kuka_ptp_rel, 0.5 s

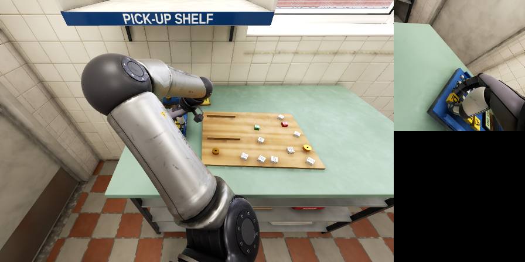R joints 136 7 -75 111 81 -82 -130, 327 -440 44, 0 0 -100, 95 32 0, 16, tips 13 23 104, 20 52 105, 6 52 105, -8 36 47. Torso joints 587. Base. Head -67 45. Camera 82 -77 463, 28 -65 -70, -92 -39 0

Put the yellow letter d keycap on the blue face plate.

PTP_REL {A1 0.32, A2 -0.32, A3 -0.31, A4 -0.09, A5 -0.36, A6 -0.24, A7 0.44}
GRIP(28.1)
SET_thumb({thumb_x -0.5, thumb_y -10.7, thumb_z 1.4})
SET_index({index_x 0.4, index_y 9.8, index_z 0.7})
SET_middle({middle_x 0.2, middle_y 10.1, middle_z 1.1})
SET_ring({ring_x 0.0, ring_y -1.7, ring_z 2.0})
